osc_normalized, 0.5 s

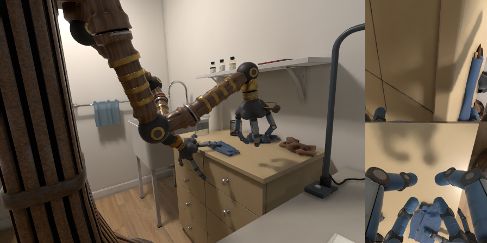R 635 -272 255, 17 0 -99, -69 71 -12, 48, tips 0 -34 178, 34 0 179, 0 34 178, -34 0 179. L 585 72 88, 78 16 -60, 33 71 62, 195, tips 0 137 159, 138 0 162, 0 -138 162, -138 0 161. Base. Camera 0 -781 494, 48 86 -18, 86 -50 -7

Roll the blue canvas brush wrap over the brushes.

[0.000, 0.000, 0.000, 0.000, 0.000, 0.000, 0.50, 0.000, 0.000, 0.000, 0.000, 0.000, 0.000, 0.000, 0.000, 0.000, 0.000, 0.000, 0.000, -0.070, 0.006, 0.001, 0.000, 0.000, 0.000, -1.00, 0.000, 0.000, 0.000, 0.000, 0.000, 0.000, 0.000, 0.000, 0.000, 0.001, -0.008, 0.000, 0.000, 0.000, 0.000]
